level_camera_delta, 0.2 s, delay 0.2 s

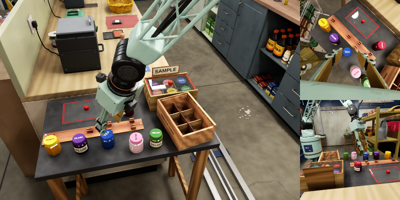R -147 611 595, -29 92 25, 63 -2 78, 68. Base. Camera 740, 0 64 76, 100 0 0

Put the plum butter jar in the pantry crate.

R415509472498483500500 B500500500
